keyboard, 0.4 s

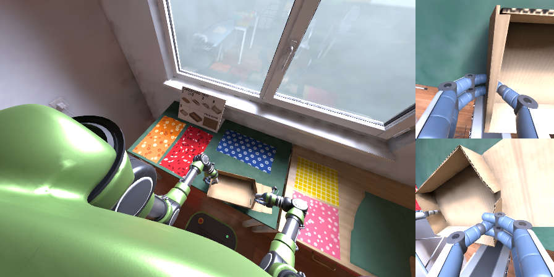R 301 931 182, -45 87 23, 75 50 -43, 0, tips 0 8 140, 12 4 140, -12 1 138. L 15 977 294, -5 98 -20, 95 -1 -31, 4, tips 0 18 146, 12 -4 141, -12 -2 141. Base. Camera 1010, 0 83 56, 100 0 0

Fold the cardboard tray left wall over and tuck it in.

R> d1 f9 w3 L> x4
